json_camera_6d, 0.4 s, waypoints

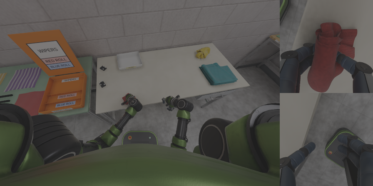R 230 106 808, -2 34 94, 65 72 -25, 43, tips 0 -30 145, 12 29 147, -12 29 147. L -101 74 888, -17 21 96, -51 -86 10, 10, tips 0 14 143, 12 -13 145, -12 -14 144. Base. Head 0 62. Camera 1645, 0 -47 -88
{"right": {"position": [0.230, 0.106, 0.808], "rotation": [0.763, -0.602, 0.236, 0.647, 0.720, -0.251], "gripper": 0.043, "thumb": [0.000, -0.030, 0.145], "index": [0.012, 0.029, 0.147], "middle": [-0.012, 0.029, 0.147]}, "left": {"position": [-0.101, 0.074, 0.888], "rotation": [-0.846, 0.469, -0.254, -0.505, -0.857, 0.098], "gripper": 0.010, "thumb": [0.000, 0.014, 0.143], "index": [0.012, -0.013, 0.145], "middle": [-0.012, -0.014, 0.144]}, "base": [0.000, 0.000, 0.000], "head": [0.000, 1.082]}

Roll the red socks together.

{"right": {"position": [0.230, 0.106, 0.808], "rotation": [0.763, -0.602, 0.236, 0.647, 0.720, -0.251], "gripper": 0.042, "thumb": [0.000, -0.031, 0.145], "index": [0.012, 0.029, 0.147], "middle": [-0.012, 0.029, 0.146]}, "left": {"position": [-0.101, 0.076, 0.891], "rotation": [-0.846, 0.469, -0.253, -0.503, -0.860, 0.087], "gripper": 0.000, "thumb": [0.000, -0.013, 0.128], "index": [0.012, 0.008, 0.135], "middle": [-0.012, 0.007, 0.135]}, "base": [0.000, 0.000, 0.000], "head": [0.000, 1.082]}
